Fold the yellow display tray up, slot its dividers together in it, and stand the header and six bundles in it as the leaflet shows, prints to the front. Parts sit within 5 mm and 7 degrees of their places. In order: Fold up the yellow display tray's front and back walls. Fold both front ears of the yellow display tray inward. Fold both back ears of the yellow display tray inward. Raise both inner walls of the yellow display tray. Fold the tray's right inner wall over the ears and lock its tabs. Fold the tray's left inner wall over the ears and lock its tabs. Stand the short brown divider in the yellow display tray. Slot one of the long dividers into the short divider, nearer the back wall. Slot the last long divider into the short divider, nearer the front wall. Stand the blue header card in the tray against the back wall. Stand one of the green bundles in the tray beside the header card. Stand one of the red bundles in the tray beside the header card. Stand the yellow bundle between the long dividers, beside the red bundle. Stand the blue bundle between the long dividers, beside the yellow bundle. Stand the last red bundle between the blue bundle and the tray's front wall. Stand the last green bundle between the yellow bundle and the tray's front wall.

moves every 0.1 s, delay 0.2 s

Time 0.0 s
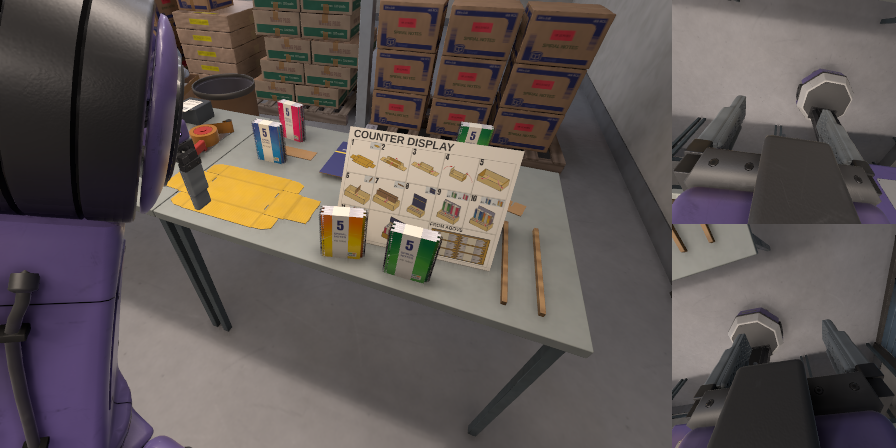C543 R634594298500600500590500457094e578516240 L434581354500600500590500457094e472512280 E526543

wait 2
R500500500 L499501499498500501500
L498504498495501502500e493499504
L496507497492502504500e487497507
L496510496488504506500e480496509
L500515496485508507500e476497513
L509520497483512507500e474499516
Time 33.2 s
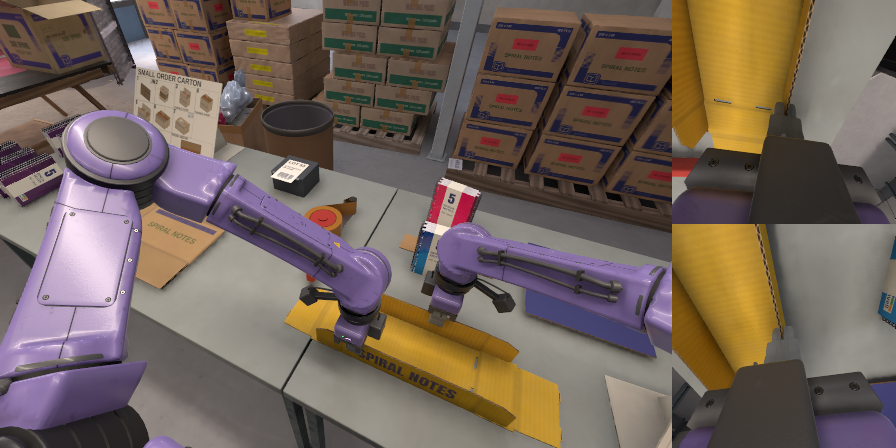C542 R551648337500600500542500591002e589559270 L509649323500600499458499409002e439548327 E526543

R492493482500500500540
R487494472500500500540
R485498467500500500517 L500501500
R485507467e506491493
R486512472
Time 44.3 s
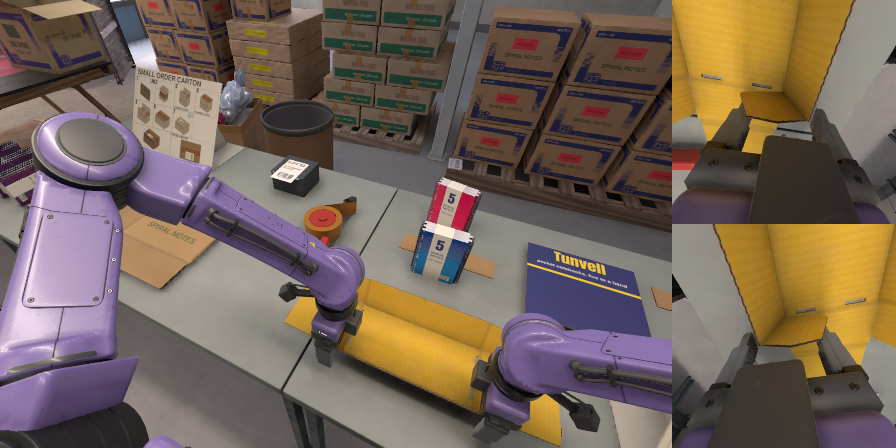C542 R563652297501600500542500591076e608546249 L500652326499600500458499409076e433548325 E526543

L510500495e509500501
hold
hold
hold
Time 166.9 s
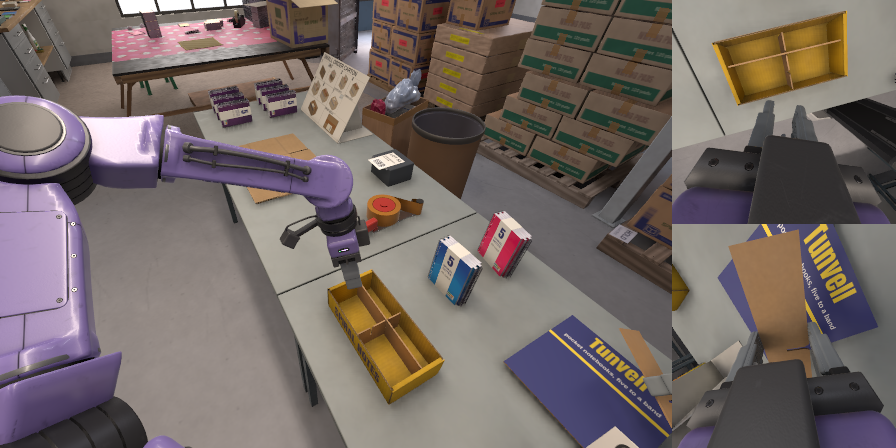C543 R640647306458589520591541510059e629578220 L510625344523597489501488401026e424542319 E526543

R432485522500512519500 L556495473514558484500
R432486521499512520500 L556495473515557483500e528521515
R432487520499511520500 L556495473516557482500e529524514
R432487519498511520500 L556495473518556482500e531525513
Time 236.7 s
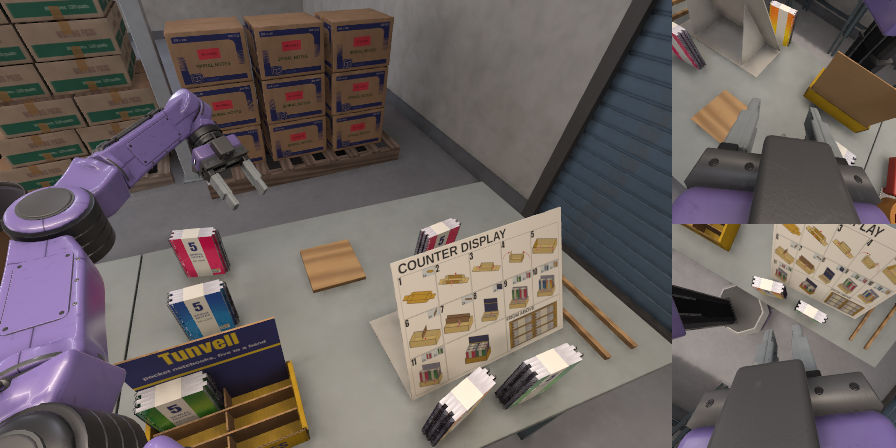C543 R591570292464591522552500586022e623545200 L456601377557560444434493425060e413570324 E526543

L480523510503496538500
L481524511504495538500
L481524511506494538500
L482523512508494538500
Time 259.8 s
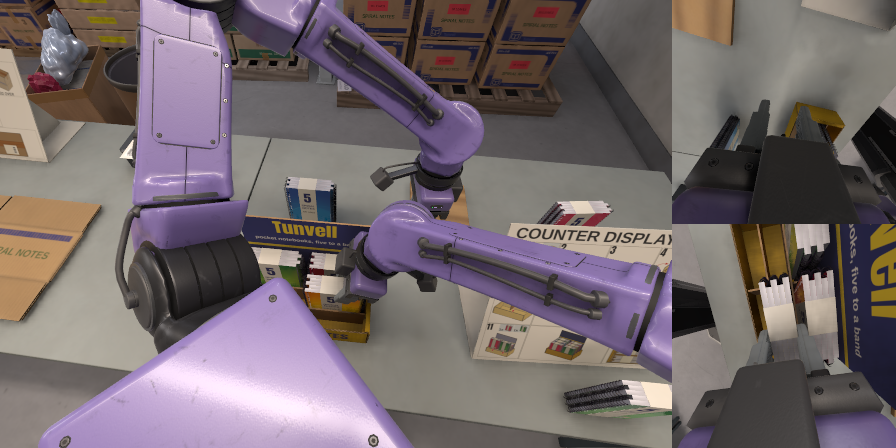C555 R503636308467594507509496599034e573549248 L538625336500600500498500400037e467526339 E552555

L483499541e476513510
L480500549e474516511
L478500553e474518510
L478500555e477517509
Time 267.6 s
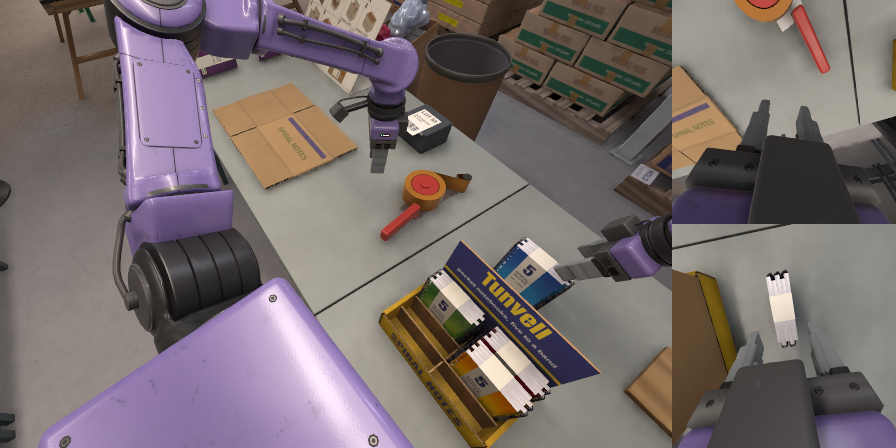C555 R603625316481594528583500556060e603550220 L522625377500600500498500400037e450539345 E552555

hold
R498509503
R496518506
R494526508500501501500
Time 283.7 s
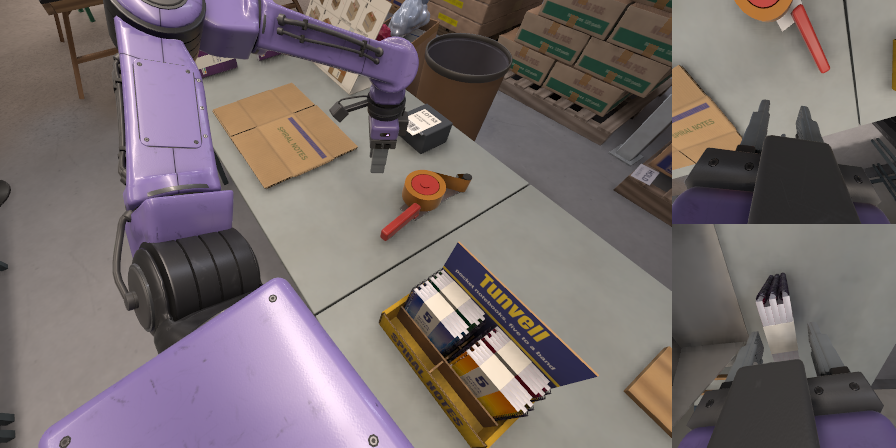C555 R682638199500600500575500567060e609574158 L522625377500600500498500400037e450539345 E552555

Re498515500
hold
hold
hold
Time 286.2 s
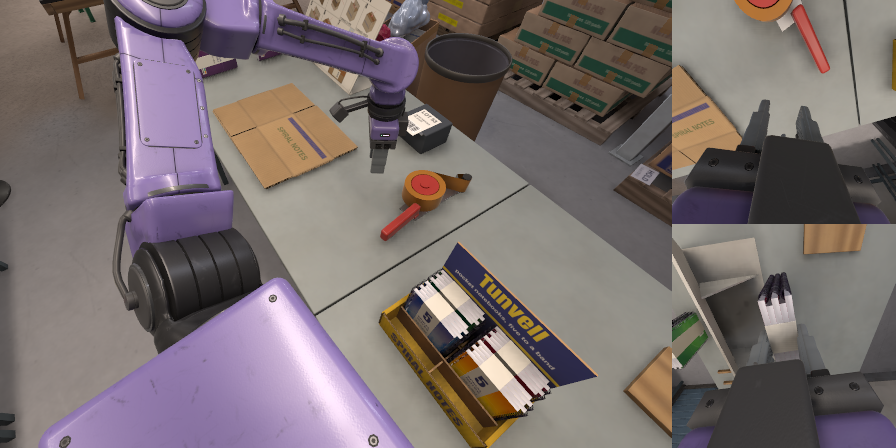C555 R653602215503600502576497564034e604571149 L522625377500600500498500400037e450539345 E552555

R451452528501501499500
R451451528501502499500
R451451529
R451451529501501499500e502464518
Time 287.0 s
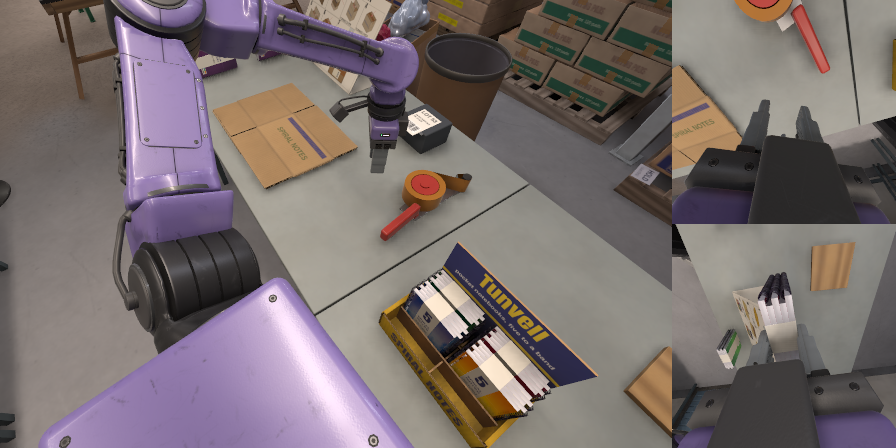C555 R621571233505600503578494562034e606556156 L522625377500600500498500400037e450539345 E552555

R440479534
R439495535501501499500e500479529
R439508535502501499500e503486531
R441521534502501499500e505493533
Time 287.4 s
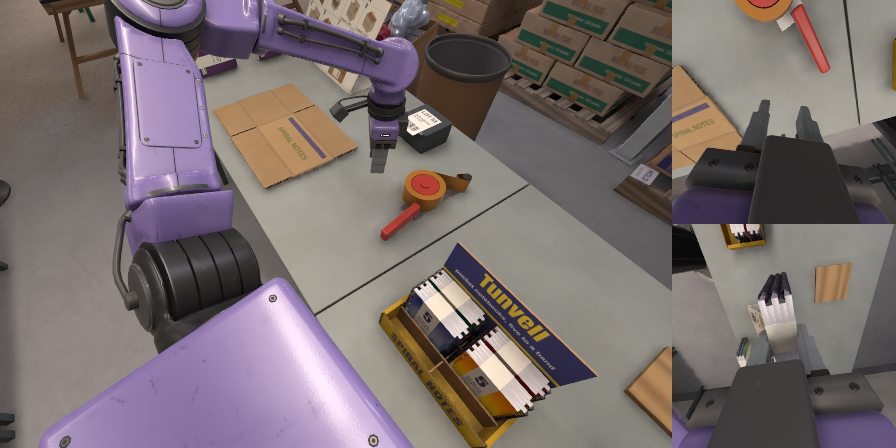C555 R603561243507600504579492561034e605543164 L522625377500600500498500400037e450539345 E552555

R442529533502501499500e505495535
R444534532501501499500e504496539
R444536531501501499500e503496543
R444537531501501500500
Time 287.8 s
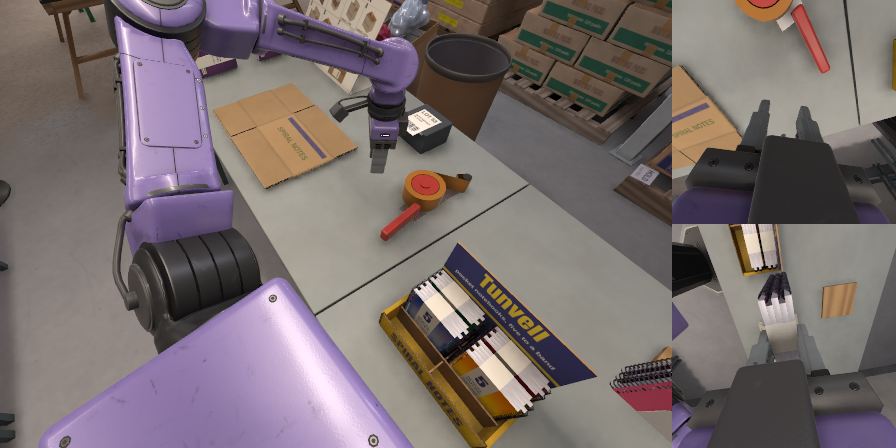C555 R586566253509599506580490559034e606539175 L522625377500600500498500400037e450539345 E552555

R444537531501501500500
R444537531501501500500e494496555
R444537531501501499500e490497558
R444536531502501499500e485499561
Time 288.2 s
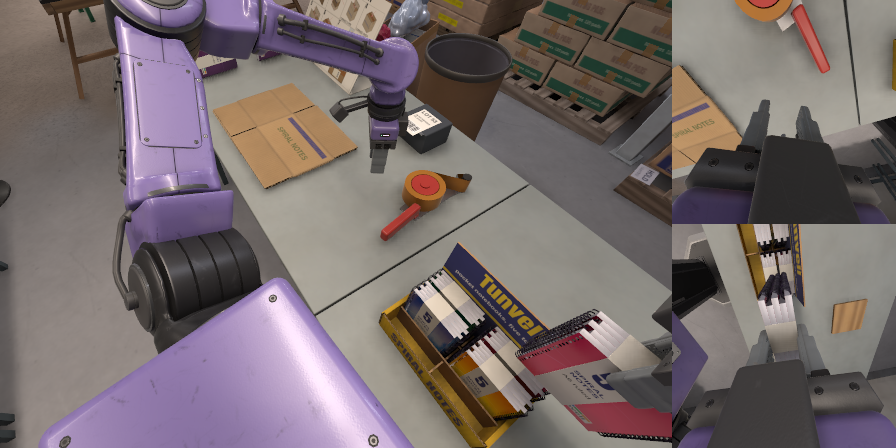C555 R566580265510599506581488558034e606538189 L522625377500600500498500400037e450539345 E552555

R444536532e480501561
R444536532502501500500e475502561
R444537531501501500500e471505561
R447539532501501499500e468508559
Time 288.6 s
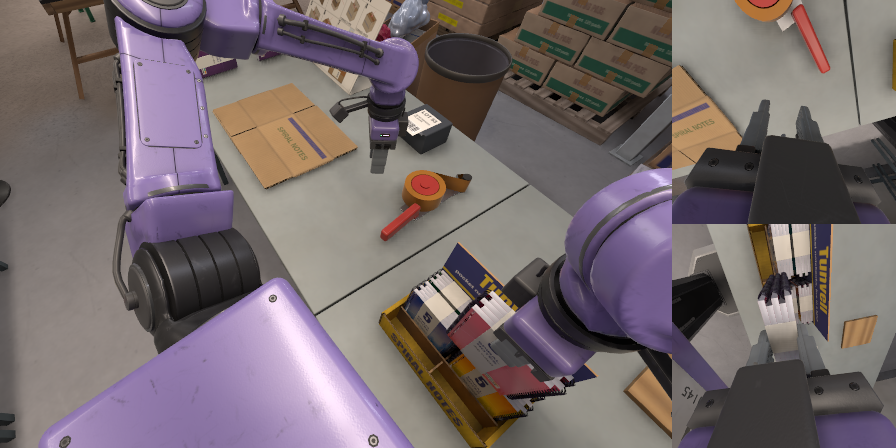C555 R548592275512599507581486557034e602537209 L522625377500600500498500400037e450539345 E552555

R454541531501501499500e469514553
R476543529
R499542525
R510530516501500501500
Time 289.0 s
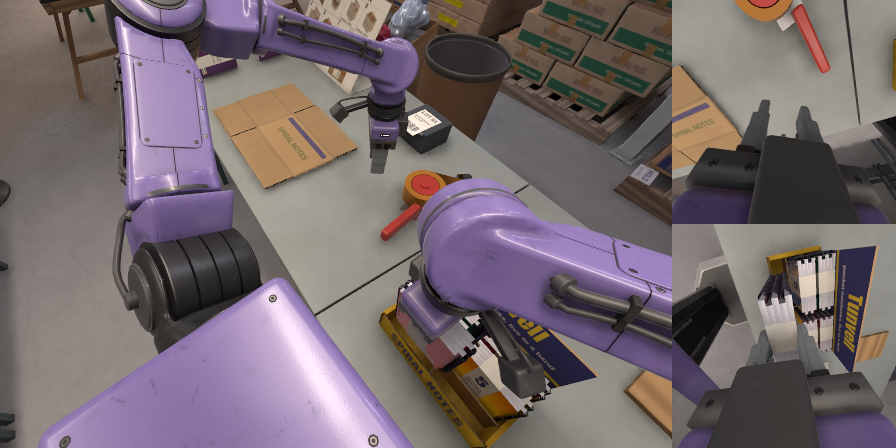C555 R531605285513599508582485556034e591539229 L522625377500600500498500400037e451539345 E552555

R509516508
hold
hold
hold
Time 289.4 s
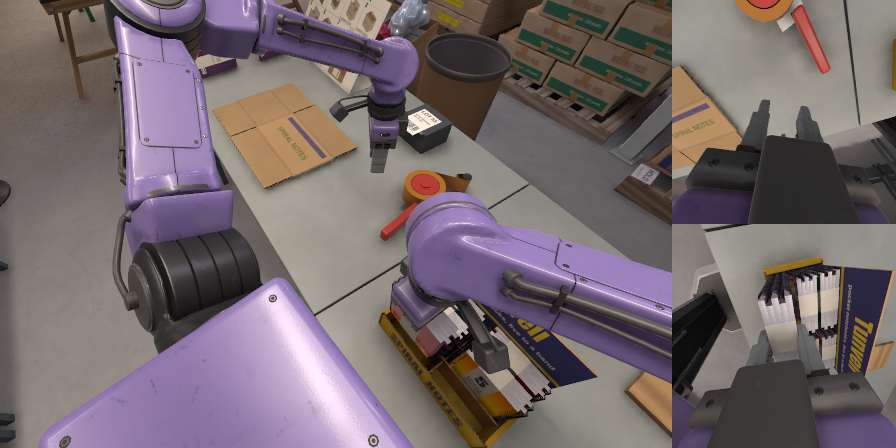C555 R533615290513599508582485555034e590545234 L522625377500600500498500400037e450539345 E552555

hold
R502504497
R504508494501500500500
R504511493e507509498
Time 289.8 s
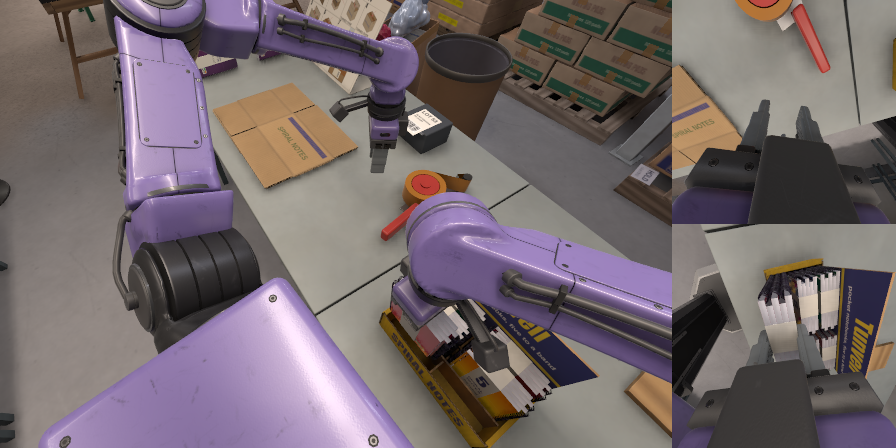C555 R533615291513599509582485555034e590545234 L522625377500600500498500400037e451539345 E552555

R504510494501500500500e507509498
R502510496e505507499
R501509498
R497507499
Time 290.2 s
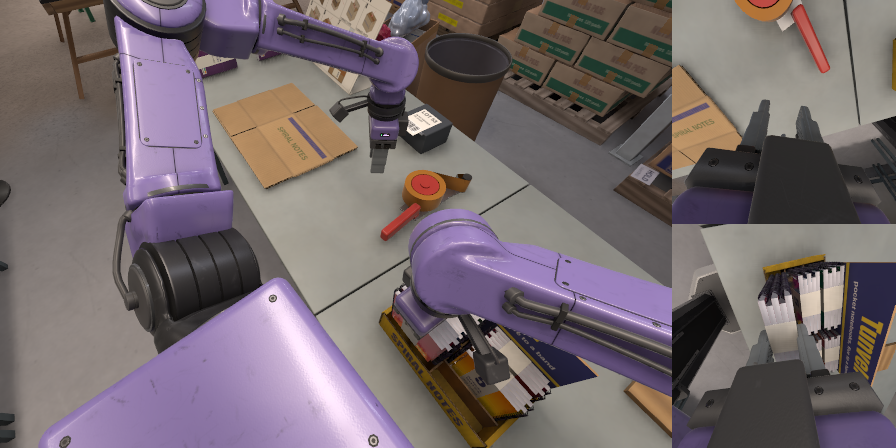C555 R534618289513599510582484555034e592547234 L522625377500600500498500400037e450539345 E552555

R494503500501500500500
R494501500502500501500
R496501499
R499502498503500502500
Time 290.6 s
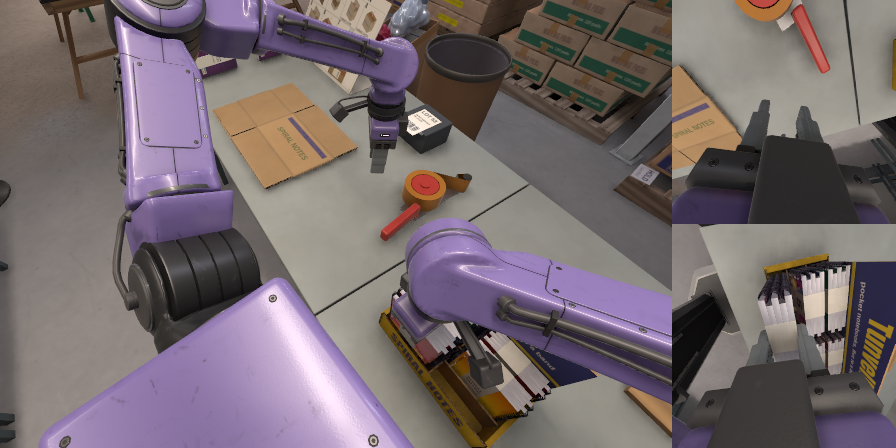C555 R533621289512599510582484555034e592549234 L522625377500600500498500400037e450539345 E552555

R501504497503500503500
R502505499502500503500
R502507501500500503500
R503508503498500503500
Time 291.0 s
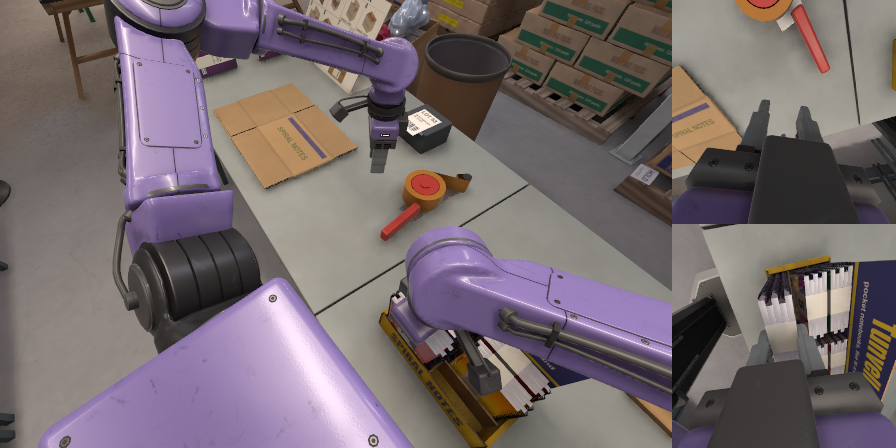C555 R533622288511599513582484555034e593549234 L522625377500600500498500400037e450539345 E552555

R503509504497500503500
R503510504497500503500e504514502
R502511504497500503500
R502513505496500502500
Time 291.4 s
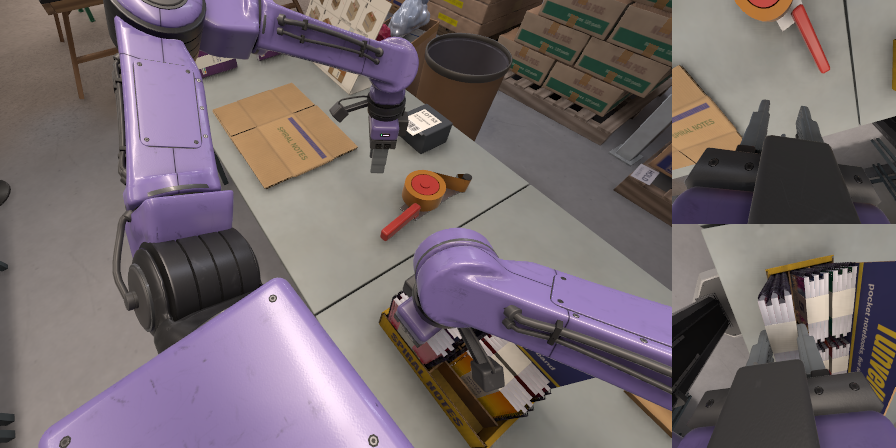C555 R534625289508599510582487555034e594552233 L522625377500600500498500400037e450539345 E552555

R501515505495500502500
R501518505495500502500
R502521504497500503500
R502520502498500503500
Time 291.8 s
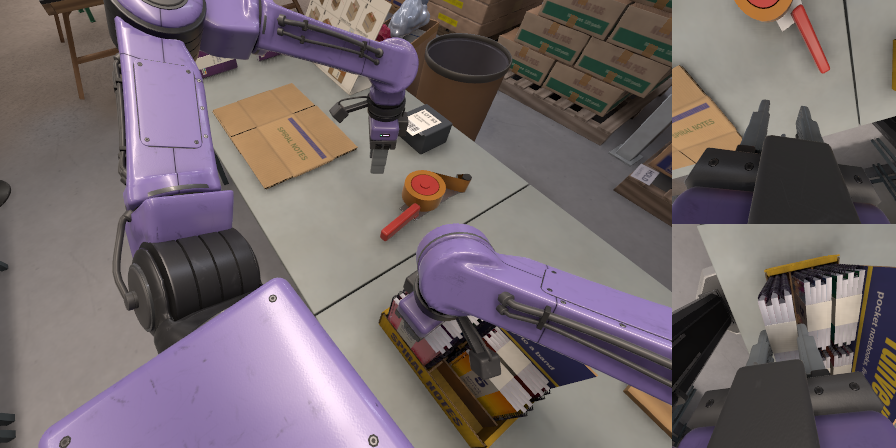C555 R535630291506600505582492556034e594556235 L522625377500600500498500400037e450539345 E552555

R502517501e503517501
R501510500e501510501
Re501506500
hold
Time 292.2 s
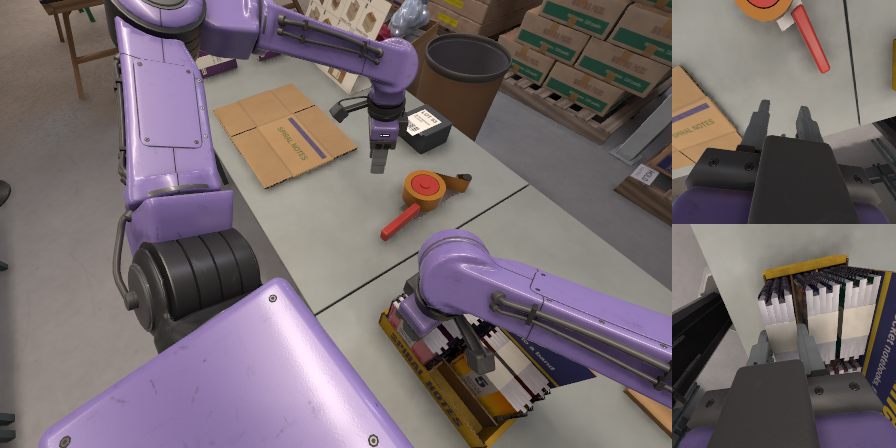C555 R535636291504600503583496556034e595561236 L522625377500600500498500400037e450539345 E552555

hold
hold
R500500500500500500510
R500500500500500500503
hold
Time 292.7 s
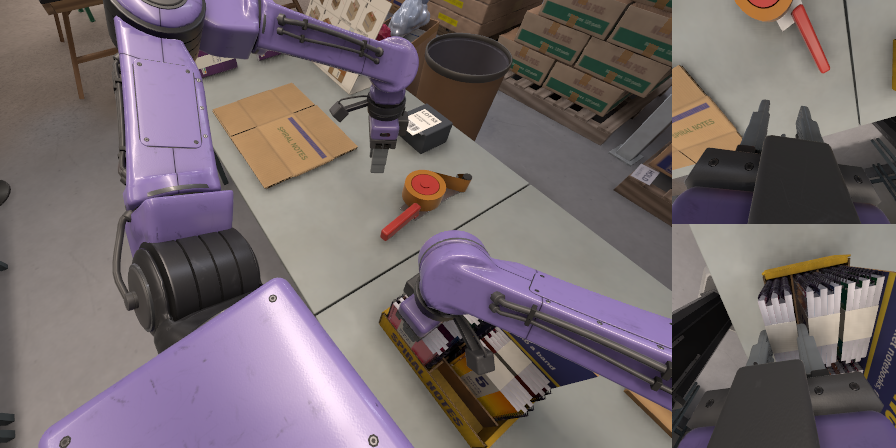C555 R536637291504600502583496556034e595562236 L522625377500600500498500400037e450539345 E552555

hold
hold
hold
R500497500
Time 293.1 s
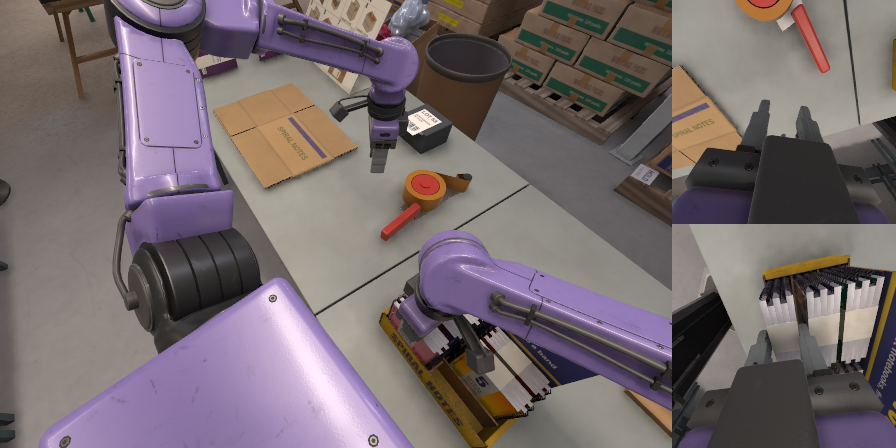C555 R536637292504600502583496556037e595562236 L522625377500600500498500400037e450539345 E552555

R499490500
R499482499
R499475499
R503472495e503484492
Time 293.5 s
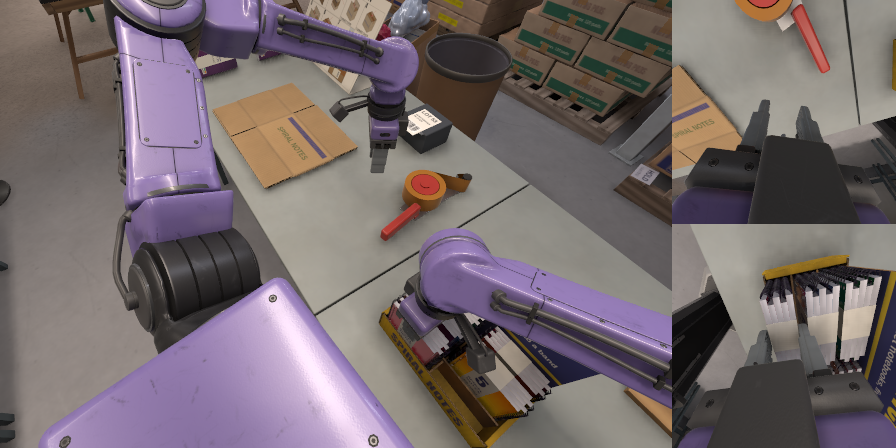C555 R536635292504600502583496556037e595561236 L522625377500600500498500400037e450539345 E552555

R510470488e509484484
R523475477e520489471
R537485465e528492457
R547495456e534499445
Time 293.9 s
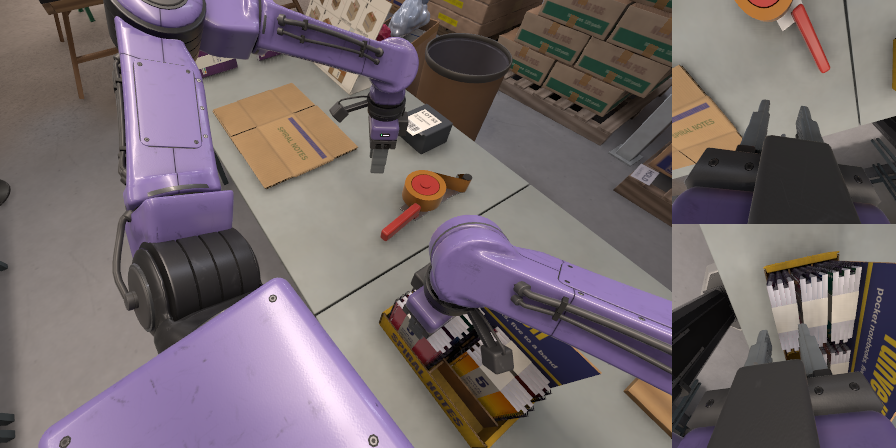C555 R537626289504600503583495556037e596556233 L522625377500600500498500400037e451539345 E552555

R552500451e534503436
R553502449e530507431
R552502449e525509426
R552503449e519511422
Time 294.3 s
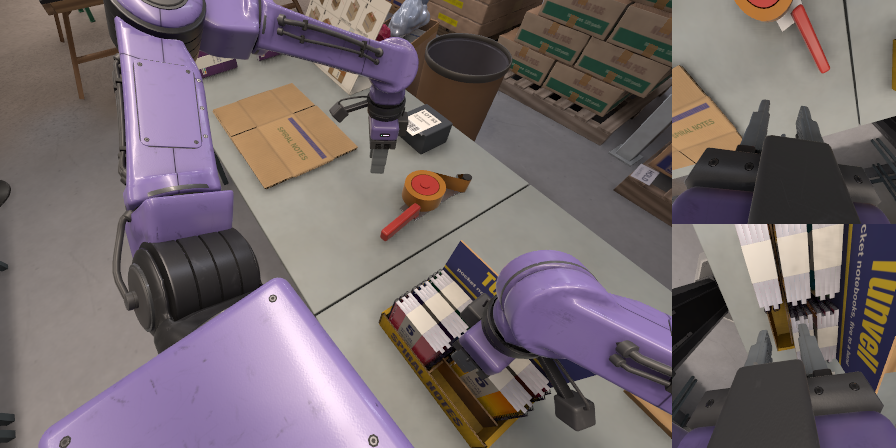C555 R552624276503600503583495556037e606555217 L522625377500600500498500400037e450539345 E552555

R553503449e511513421
R553503449e504515419
R553502449e496516418
R551502451e489517423
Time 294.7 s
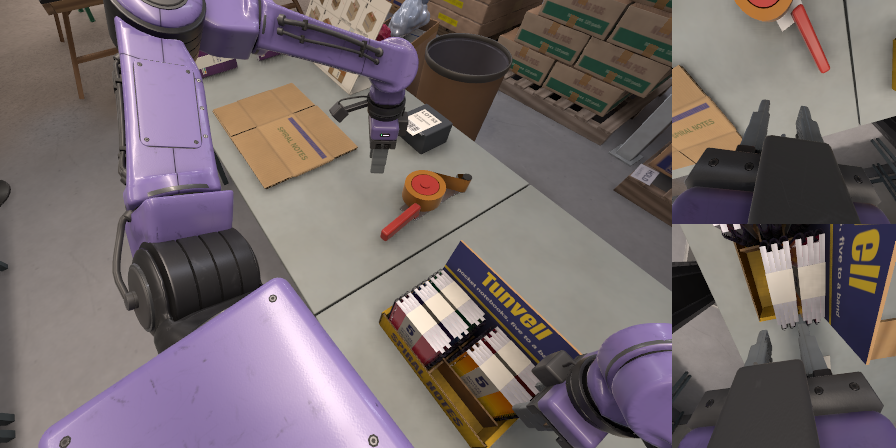C555 R570624259503600503583496556037e614558192 L522625377500600500498500400037e450539345 E552555

R548502454e484518429
R537502464e484513448
R523502478
R510502490
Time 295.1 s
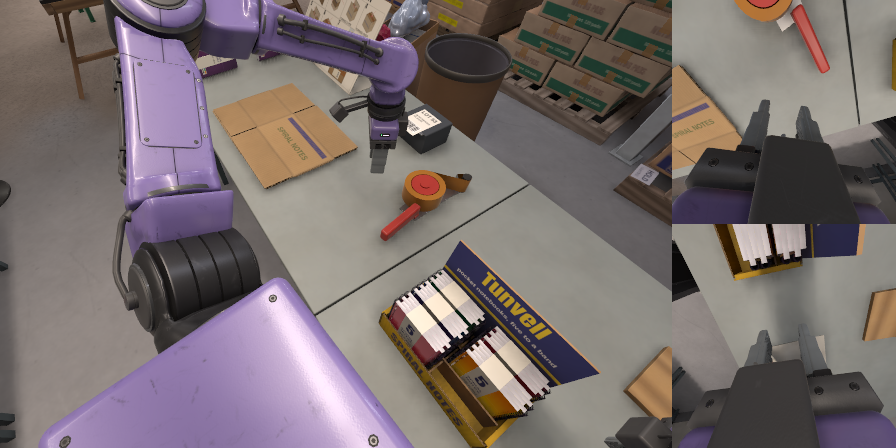C555 R586625244503600503583496556037e612564165 L522625377500600500498500400037e450539345 E552555

hold
hold
hold
hold
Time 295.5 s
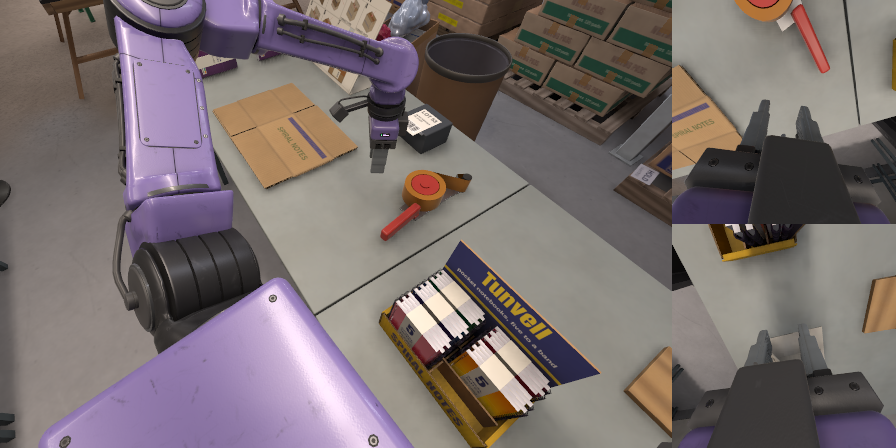C555 R590625240503600503583496556037e609566157 L522625377500600500498500400037e450539345 E552555

B500500494
B500500483
B500500469
L502500499 B500500457
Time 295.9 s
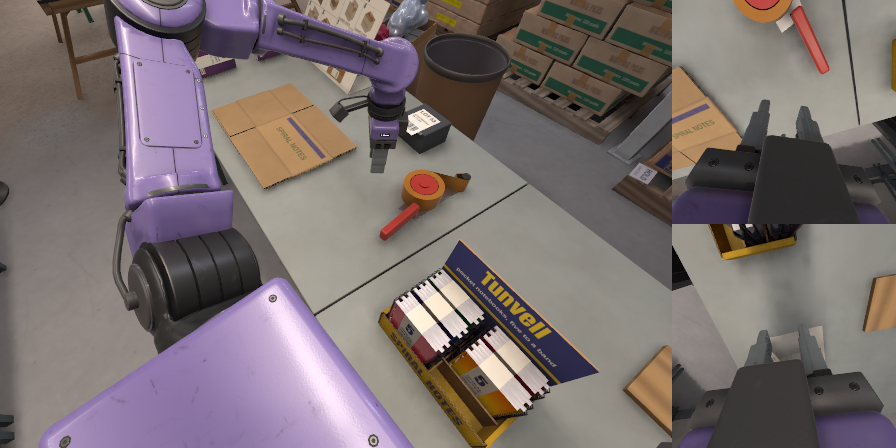C555 R590625240504600502583496556037e609566158 L522625377500600500498500400037e450539345 E552555

R501500498 B500500446
B500500437
L501499499 B500500430
B500500424
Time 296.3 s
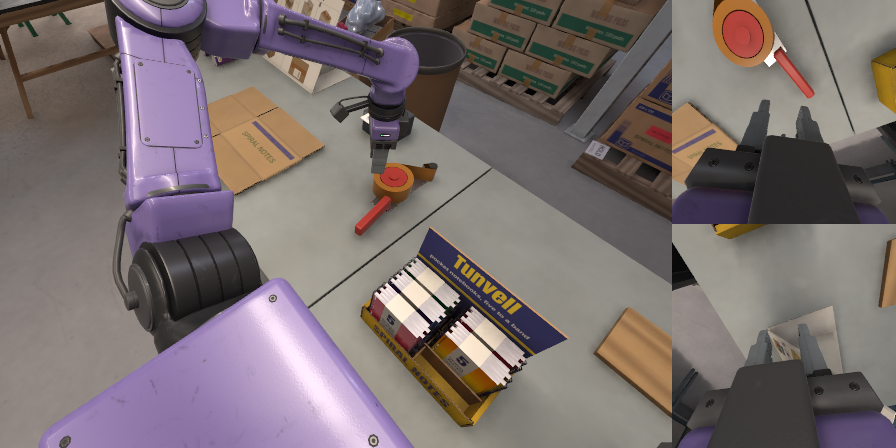C555 R590625240504600502583496556037e610566160 L522625377500600500498500400037e448539344 E552555

B500500421
R500500499500501500500 B500500420
L501500500 B500500422
B500500425
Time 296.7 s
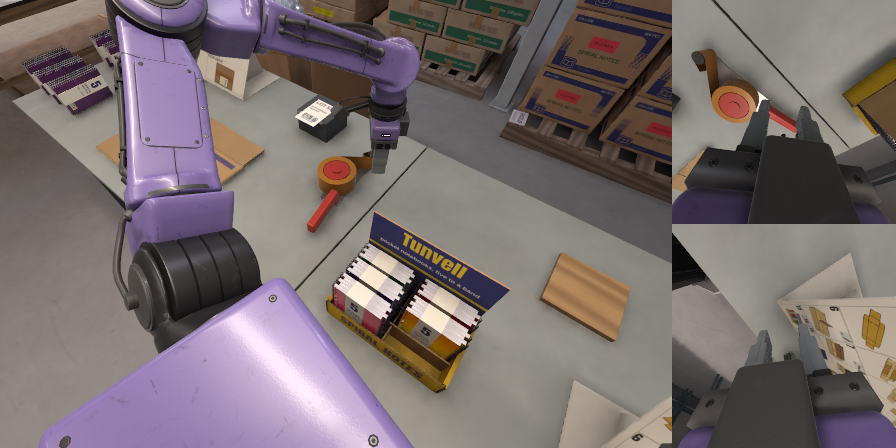C555 R590625240503600502583496556037e611566160 L522625377500600500498500400037e447539344 E552555

L500500500 B500500430
B500500437
B500500446
L499500500 B500500457
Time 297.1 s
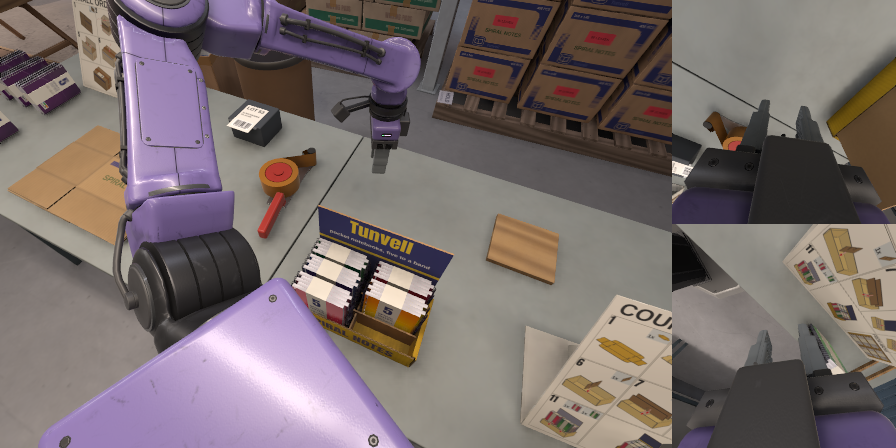C555 R590625240503600502583496555037e610566160 L522625377500600500498500400037e448539344 E552555

R499500501 L498500501 B500500470
B500500483
L498500501
R499499502500499500500 L498500501
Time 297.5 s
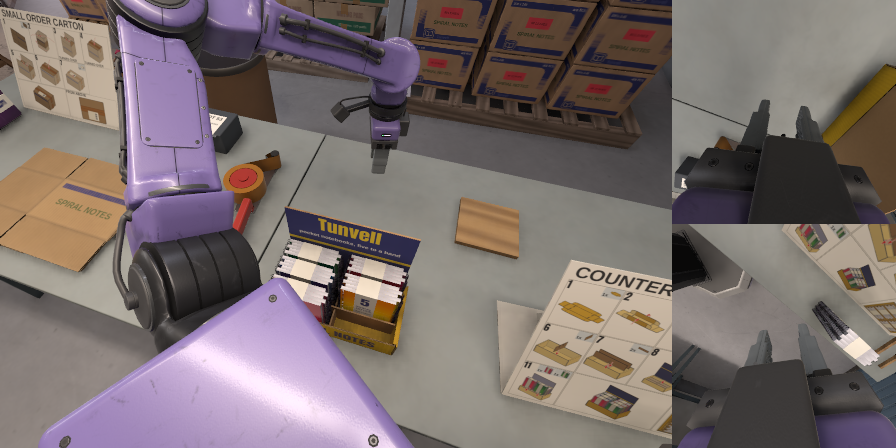C555 R590625240503600503583496555037e609566158 L522625377499600500498500400037e450539345 E552555

R500499501
hold
hold
hold
